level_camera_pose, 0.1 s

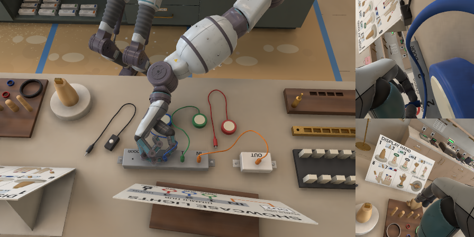R -458 497 629, 0 100 0, -42 0 -91, 119, tips 21 -14 152, 30 130 154, 6 130 155. L -37 771 283, 50 31 -81, 84 7 54, 0, tips 19 -44 133, 28 -68 137, 9 -56 79. Camera 820, 0 88 48, 100 0 0
R385624407500600500458500409119t500500500i500500500m500500500 L491693321550531419584507554000t500500500i500500500m500500500

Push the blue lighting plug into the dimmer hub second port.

R385625407500600500458500409119 L491695321550531419584507554000t507483491i502518488
